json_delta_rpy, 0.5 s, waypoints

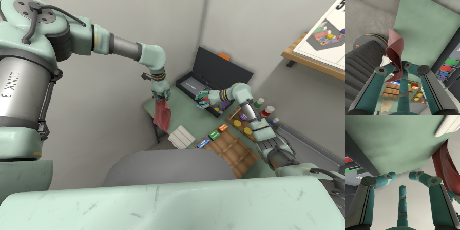R 566 -192 918, 33 65 -68, -25 76 60, 32, tips 0 -24 147, 21 12 147, -20 12 147. L 523 22 1011, 5 -6 -100, 100 -5 5, 0, tips 0 5 147, 2 -8 147, -9 1 147. Base. Head -3 56. Camera 98 -5 1492, 55 -3 -83, -5 -100 0

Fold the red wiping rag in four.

{"right": {"position": {"x": 0.0, "y": 0.2, "z": 0.1}, "thumb": {"thumb_x": 0.0, "thumb_y": -0.1, "thumb_z": 0.0}, "index": {"index_x": -0.7, "index_y": -0.7, "index_z": 0.2}, "middle": {"middle_x": -0.2, "middle_y": 0.2, "middle_z": 0.2}}, "left": {"position": {"x": 17.4, "y": -23.8, "z": -15.9}, "rotation": {"roll": 0.3, "pitch": 0.6, "yaw": 5.4}, "grip": 0.30, "thumb": {"thumb_x": 0.0, "thumb_y": -28.4, "thumb_z": -20.3}, "index": {"index_x": -30.4, "index_y": 24.9, "index_z": -32.1}, "middle": {"middle_x": 37.2, "middle_y": 15.3, "middle_z": -32.2}}, "base": {"forward": 0.0, "left": -0.2, "turn_left": 0.0}}
